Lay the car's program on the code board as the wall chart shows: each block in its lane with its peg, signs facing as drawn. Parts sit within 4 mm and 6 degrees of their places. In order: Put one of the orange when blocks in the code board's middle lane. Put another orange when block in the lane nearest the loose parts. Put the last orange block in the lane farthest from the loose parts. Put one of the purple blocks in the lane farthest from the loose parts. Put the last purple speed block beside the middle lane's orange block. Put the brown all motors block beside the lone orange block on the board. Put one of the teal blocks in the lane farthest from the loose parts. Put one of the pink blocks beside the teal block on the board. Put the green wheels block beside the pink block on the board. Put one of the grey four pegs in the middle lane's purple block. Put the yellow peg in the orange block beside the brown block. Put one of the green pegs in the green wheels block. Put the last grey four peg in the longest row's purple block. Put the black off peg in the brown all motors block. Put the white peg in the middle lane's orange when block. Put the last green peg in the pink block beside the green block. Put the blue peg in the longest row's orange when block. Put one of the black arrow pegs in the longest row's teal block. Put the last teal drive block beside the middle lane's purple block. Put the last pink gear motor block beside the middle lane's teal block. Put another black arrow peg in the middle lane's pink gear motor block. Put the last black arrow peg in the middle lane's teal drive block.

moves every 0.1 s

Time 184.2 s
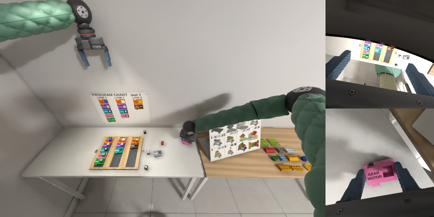C539 R549689375508598519591500458057e646564336 L414551400500600500600500501110e336515301

R500498499501500500490
R501492498500500500490e496496503
R501484499e498490502
R498477499
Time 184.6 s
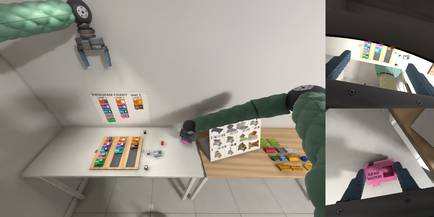C539 R549686375508598519591500458057e646562336 L414551400500600500600500501110e336515301

R493474497500499500500
R481478494500498500500
R467482491500497501500
R452490488500495501500e465501525
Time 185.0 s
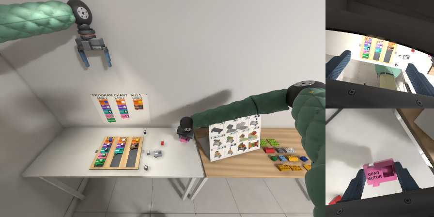C539 R540677373507598520592501461057e642559339 L414551400500600500600500501110e335515301

R440495485501494501500e452506531
R434497484501493501500e447511531
R432497483500493502500e444511529
R432499482500493502500
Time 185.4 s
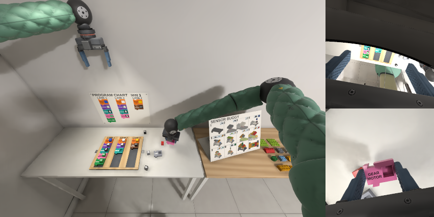C539 R513676366504598521595502470057e621561351 L414551400500600500600500501110e336515301

R433499482501493502500
R433498483501493502500
R434498484501494502500e440513517
R434499482500494501500e436511515
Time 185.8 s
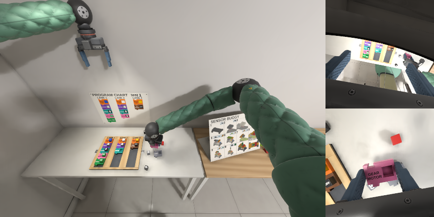C539 R484676359500598522598505479057e596566360 L415551399500600500600500501110e336515301

R434498483500493501500e436512511
R434498483500493502500e438514507
R435498483501493502500e440513504
R434499482501493502500e438514501
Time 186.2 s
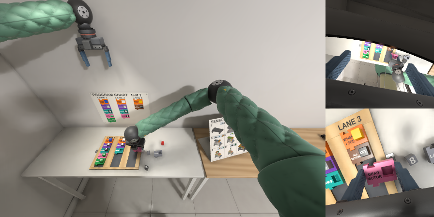C539 R455676352497598522599506489057e570570363 L415551399500600500600500501110e337514301

R436499483500494502500e440513498
R442500485500494502500
R449501487500495502500
R464502490500496501500
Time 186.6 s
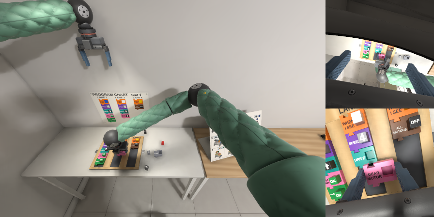C539 R430676345493598521600508498057e547574362 L416551399500600500600500501110e338514302

R478501493
R491500497501499501500
hold
hold
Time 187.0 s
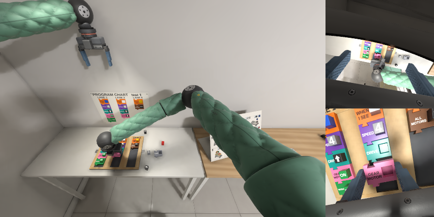C539 R424677344492597521600508500057e541575361 L416551400500600500600500501110e338514302

hold
R501508499
R501517499
R501515500
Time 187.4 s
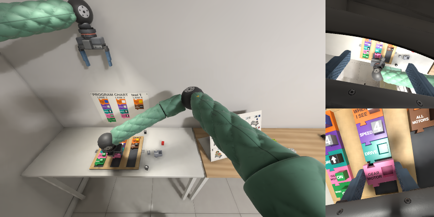C539 R424681344492597521600508500057e541578360 L416551400500600500600500501110e338514302

R501507500
R500503500501500500500
R499503500501500498500
R500504500500500497500
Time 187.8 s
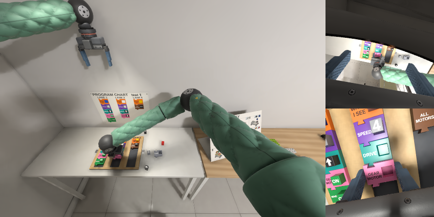C539 R423684344493597522600507500057e539579360 L416551399500600500600500501110e338514302

R501505500500500497500
R501505499500500496500
R501504499501500495500
hold
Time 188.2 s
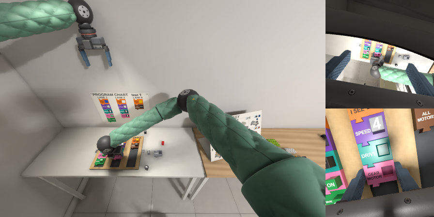C539 R423687345499598522600501500057e536580359 L416551400500600500600500501110e338514302

R501499499500500499500
hold
hold
R501499499500500500511
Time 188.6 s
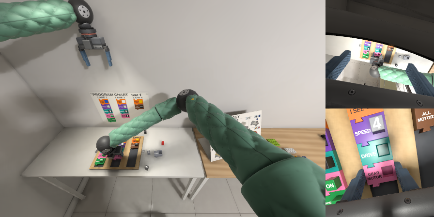C539 R423687345499598522600501500057e535580359 L416551400500600500600500501110e338514302

hold
hold
hold
R500497499
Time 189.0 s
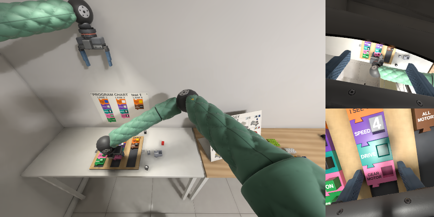C539 R423687345500598522600500500068e535580359 L416551400500600500600500501110e338514302

R501492499
R501487499
R502483499500502500500
R504480498500505500500
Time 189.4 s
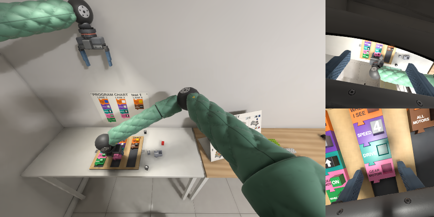C539 R424682344500598522600500498068e536577359 L416551399500600500600500501110e338514302

R509483496500514500500
R515487494499524500500
R521492491498534500500
R525495490497543501500
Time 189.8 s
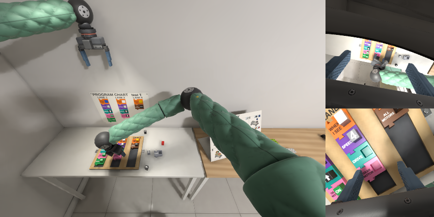C539 R431677342508598518591500458068e540578360 L416551400500600500600500501110e338514302

R527497488497547502500
R528499488498547502500
R527499488498547502500
R525499488499547503500
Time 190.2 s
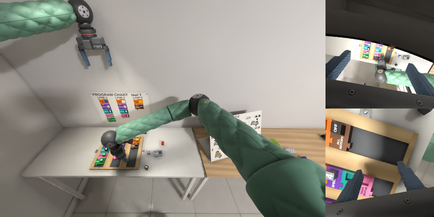C539 R442677337513599506541500409068e551587360 L416551399500600500600500501110e338514302

R526499488499548503500
R526500487499548503500
R525500489500547503500
R525499489501548503500
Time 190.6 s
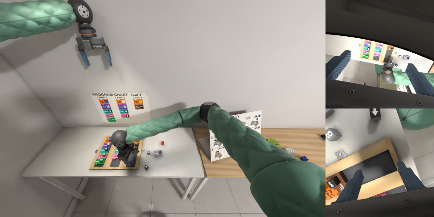C539 R453677332509600497471500404068e567598358 L415551400500600500600500501110e337514302

R525499489501548502500
R525499489502547502500
R525499490502547502500
R525499490502548502500
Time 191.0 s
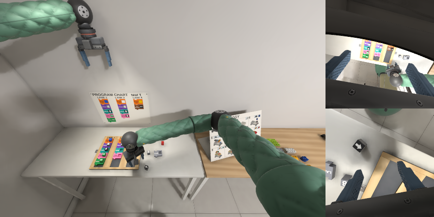C539 R463677328503600495415500447068e583608352 L415551400500600500600500501110e337514302

R524499490503548501500
R524500491503546500500
R522501492503542500500
R520502493503537500500
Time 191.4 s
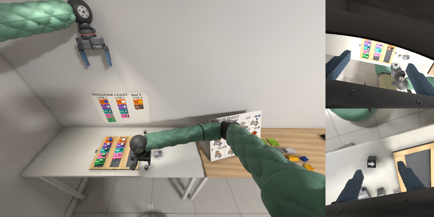C539 R472678325500600499401500510068e595619345 L415551400500600500600500501110e337514302

R515502494502527500500e514513488
R510501496501517500500e508507493
R505500498500508500500
hold
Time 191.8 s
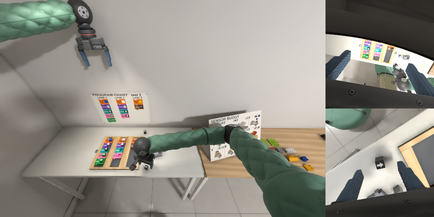C539 R476679324500600500405500532068e600624341 L415551400500600500600500501110e337515302

hold
hold
R500506499501500500462
R500513499
R500514499500500500500
